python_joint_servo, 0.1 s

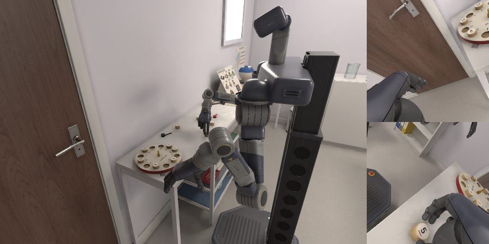R joints 65 52 -81 99 88 -90 -69, 379 -176 837, 0 0 -100, -17 99 0, 36, tips 15 21 124, 24 72 126, 6 73 125, -10 40 66, -21 39 60. L joints 107 24 -35 131 51 -115 -22, 251 426 931, 0 0 -100, -98 -20 0, 96, tips 15 12 123, 21 -106 124, 4 -106 125, -13 -107 122, -28 -104 102. Torso joints 535. Base. Camera 15 900 1430, 40 -81 -42, -90 -43 -4
right.servo_j([1.134, 0.913, -1.421, 1.732, 1.537, -1.570, -1.199])
right.gripper.move(0.036)
right.move_thumb(0.015, 0.021, 0.124)
right.move_index(0.024, 0.072, 0.126)
right.move_middle(0.006, 0.073, 0.125)
right.move_ring(-0.010, 0.040, 0.066)
right.move_little(-0.021, 0.039, 0.060)
left.servo_j([1.867, 0.418, -0.618, 2.280, 0.896, -2.008, -0.388])
left.gripper.move(0.096)
left.move_thumb(0.015, 0.012, 0.123)
left.move_index(0.021, -0.106, 0.124)
left.move_middle(0.004, -0.106, 0.125)
left.move_ring(-0.013, -0.107, 0.122)
left.move_little(-0.028, -0.104, 0.102)
torso.move(0.535)
base.move(0.000, 0.000, 0.000)

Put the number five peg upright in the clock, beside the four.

right.servo_j([1.144, 0.904, -1.452, 1.721, 1.527, -1.545, -1.219])
right.gripper.move(0.030)
right.move_thumb(0.015, 0.024, 0.124)
right.move_index(0.024, 0.067, 0.125)
right.move_middle(0.006, 0.070, 0.125)
right.move_ring(-0.010, 0.040, 0.065)
left.servo_j([1.869, 0.414, -0.620, 2.279, 0.893, -2.007, -0.392])
